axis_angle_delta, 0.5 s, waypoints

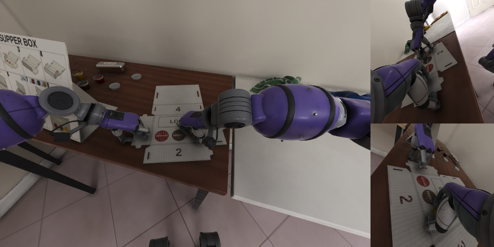R 447 -46 796, 1 0 -100, 73 68 0, 13, tips 16 27 105, 18 66 106, 6 43 72, -10 41 64. L 451 141 799, 1 -14 -99, -9 99 -14, 18, tips 17 -23 106, 17 -70 108, 6 -43 74, -10 -40 66. Base. Head -5 50. Camera 195 -7 1175, 64 -6 -76, -9 -100 0

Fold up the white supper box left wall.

right position: 0.0 0.0 -0.5; rotation: -0.58 0.74 0.33 0.5; gripper: 1.5; thumb: 0.1 -0.1 0.1; index: -0.1 0.2 0.2; middle: 0.0 0.0 0.0; ring: 0.0 0.0 0.1
left position: 0.1 -0.4 0.6; rotation: -0.83 0.34 -0.44 0.3; gripper: 1.6; thumb: 0.0 -0.2 0.0; index: 0.0 -0.1 0.1; middle: 0.0 0.0 0.0; ring: 0.0 0.0 0.0
base: 0.0 0.0 0.0
